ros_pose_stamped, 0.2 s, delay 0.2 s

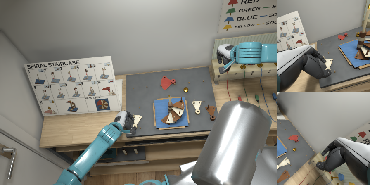R 500 -163 1081, 0 0 -100, 100 0 0, 16, tips 15 25 124, 16 69 125, 6 44 74. L 460 254 877, -1 -40 -91, -100 3 0, 17, tips 15 -24 124, 15 -69 126, 6 -43 74. Base. Camera -28 191 1953, 51 0 -86, -24 -96 -14
right_pose: {position: {x: 0.5004, y: -0.1627, z: 1.0812}, orientation: {x: -0.708, y: -0.706, z: -0.001, w: 0.002}}
right_gripper: {position: 0.0164}
right_thumb: {thumb_x: 0.0148, thumb_y: 0.0248, thumb_z: 0.1243}
right_index: {index_x: 0.0155, index_y: 0.0686, index_z: 0.1255}
right_middle: {middle_x: 0.0062, middle_y: 0.0437, middle_z: 0.0742}
left_pose: {position: {x: 0.4600, y: 0.2541, z: 0.8765}, orientation: {x: 0.681, y: -0.702, z: 0.144, w: 0.148}}
left_gripper: {position: 0.0169}
left_thumb: {thumb_x: 0.0151, thumb_y: -0.0245, thumb_z: 0.1244}
left_index: {index_x: 0.0154, index_y: -0.0694, index_z: 0.1256}
left_middle: {middle_x: 0.0060, middle_y: -0.0433, middle_z: 0.0741}
base: {forward: 0.0000, left: 0.0000, turn_left: 0.000}

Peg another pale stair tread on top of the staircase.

right_pose: {position: {x: 0.5004, y: -0.1625, z: 1.0811}, orientation: {x: -0.708, y: -0.706, z: -0.001, w: 0.002}}
right_gripper: {position: 0.0158}
right_thumb: {thumb_x: 0.0151, thumb_y: 0.0245, thumb_z: 0.1243}
right_index: {index_x: 0.0154, index_y: 0.0684, index_z: 0.1254}
right_middle: {middle_x: 0.0062, middle_y: 0.0438, middle_z: 0.0745}
left_pose: {position: {x: 0.4619, y: 0.2553, z: 0.8500}, orientation: {x: 0.681, y: -0.702, z: 0.144, w: 0.148}}
left_gripper: {position: 0.0170}
left_thumb: {thumb_x: 0.0150, thumb_y: -0.0246, thumb_z: 0.1243}
left_index: {index_x: 0.0152, index_y: -0.0696, index_z: 0.1256}
left_middle: {middle_x: 0.0059, middle_y: -0.0435, middle_z: 0.0744}
base: {forward: 0.0001, left: 0.0000, turn_left: 0.000}
